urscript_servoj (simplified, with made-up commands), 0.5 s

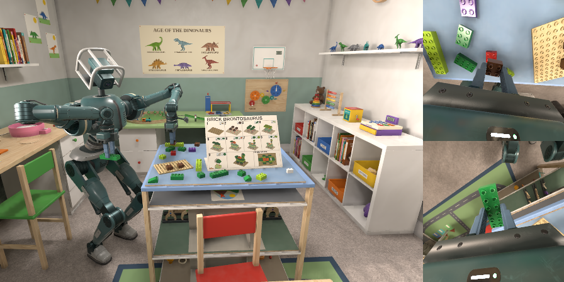R joints 133 63 -123 132 -73 84 50, 326 -247 131, 0 -2 -100, -21 98 -2, 30. L joints 115 37 -114 108 -72 77 -95, 428 146 103, -1 0 -100, 35 -94 -1, 30. Torso joints 257. Base. Camera 1307 -1079 584, -43 85 -31, 89 45 0
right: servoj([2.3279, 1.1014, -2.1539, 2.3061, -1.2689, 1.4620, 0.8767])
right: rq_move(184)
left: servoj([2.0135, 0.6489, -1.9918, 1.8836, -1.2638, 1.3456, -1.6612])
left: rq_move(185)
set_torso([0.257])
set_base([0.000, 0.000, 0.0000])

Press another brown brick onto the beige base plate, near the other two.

right: rq_move(254)
left: servoj([1.8431, 0.2303, -1.9873, 1.3305, -1.2112, 1.3082, -1.3020])
left: rq_move(255)
set_base([0.000, 0.000, 0.0002])
